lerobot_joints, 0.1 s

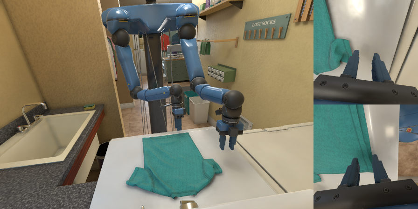R joints -49 6 101 -9 -99 -43, 385 76 991, 21 -1 -98, -98 0 -21, 31. L joints 3 30 72 2 -98 -11, 627 237 1019, 6 -3 -100, 14 99 -2, 32. Torso joints 843. Base. Camera 1113 -103 1478, -91 7 -40, 11 99 -7
{"right_j1.pos": -48.6, "right_j2.pos": 6.2, "right_j3.pos": 101.0, "right_j4.pos": -9.5, "right_j5.pos": -99.3, "right_j6.pos": -43.4, "right_grip.pos": 33, "left_j1.pos": 3.1, "left_j2.pos": 30.2, "left_j3.pos": 71.7, "left_j4.pos": 2.1, "left_j5.pos": -98.3, "left_j6.pos": -10.7, "left_grip.pos": 34, "t1.pos": 843.5, "forward.pos": 0.0, "left.pos": 0.0, "turn_left.pos": 0.0}

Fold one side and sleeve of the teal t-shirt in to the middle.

{"right_j1.pos": -49.2, "right_j2.pos": 11.2, "right_j3.pos": 92.9, "right_j4.pos": -6.0, "right_j5.pos": -99.0, "right_j6.pos": -41.8, "right_grip.pos": 33, "left_j1.pos": 3.8, "left_j2.pos": 35.4, "left_j3.pos": 61.4, "left_j4.pos": 5.0, "left_j5.pos": -95.8, "left_j6.pos": -5.5, "left_grip.pos": 34, "t1.pos": 843.5, "forward.pos": -0.1, "left.pos": 0.0, "turn_left.pos": 0.0}
